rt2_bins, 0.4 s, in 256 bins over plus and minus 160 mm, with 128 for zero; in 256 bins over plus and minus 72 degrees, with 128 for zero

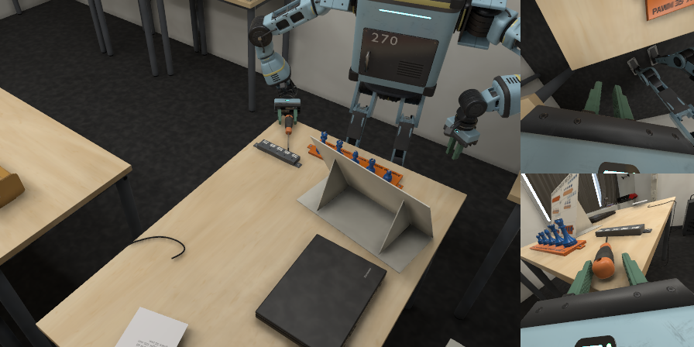R 230 -360 754, 93 35 -7, 35 -94 -2, 52. L 328 277 865, 0 0 -100, -71 -71 1, 21. Base. Camera 1688 98 1898, -67 -27 -69, -37 93 0

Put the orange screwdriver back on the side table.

0 127 128 130 128 128 128 134 128 128 128 128 128 128 206 128 128 128
